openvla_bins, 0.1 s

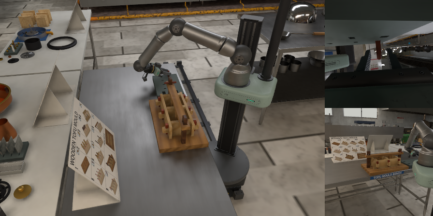R 37 -246 1811, 83 11 55, -41 -56 72, 38. Base. Camera 969, -1 -79 -61

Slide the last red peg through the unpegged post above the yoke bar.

128 128 128 128 128 128 11 128 128 128
